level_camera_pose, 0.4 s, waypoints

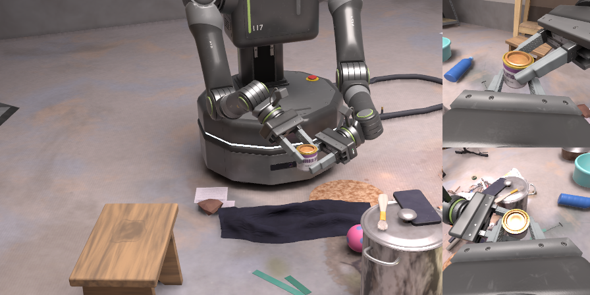R 168 754 1433, 60 56 -57, -69 0 -72, 50. L 169 784 1432, -84 26 -47, -49 0 87, 49. Camera 1121, -3 45 89, 100 7 0
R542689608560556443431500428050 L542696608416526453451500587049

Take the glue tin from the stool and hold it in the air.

R542689608560556443431500428065 L542696608415525453452500587039
